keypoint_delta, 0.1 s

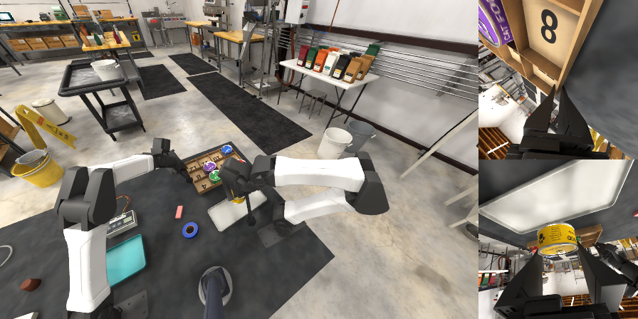R -5 550 351, -29 77 57, -90 -1 -44, 65. L -280 629 548, 9 75 66, -73 50 -46, 12. Camera 647, 0 72 70, 100 0 0

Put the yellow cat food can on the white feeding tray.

R502513490495500495513502505 L500500500503498502497502497
